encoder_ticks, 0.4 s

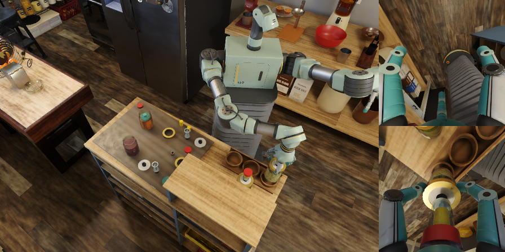R joints 85 -11 -76 61 122 -125 -48, 519 134 169, 0 0 -100, -95 32 0, 67, tips 0 -42 146, 36 20 146, -36 21 146. L joints 116 20 77 114 -82 -101 60, 164 587 281, 0 0 -100, 96 -27 0, 142, tips 0 82 147, 71 -41 147, -71 -41 147. Torso joints 383. Base. Camera 1137 -217 1221, -61 -6 -79, -8 100 -1
3017,1921,1180,2740,3434,631,1507,67,0,-42,146,36,20,146,-36,21,146,3362,2279,2919,3345,1118,895,2730,142,0,82,147,71,-41,147,-71,-41,147,383,0,0,2048

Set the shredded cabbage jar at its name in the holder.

3014,1927,1179,2746,3432,631,1507,52,0,-12,137,2,-2,129,-1,-3,128,3362,2279,2919,3345,1118,895,2730,142,0,82,147,71,-41,147,-71,-41,147,383,0,0,2048
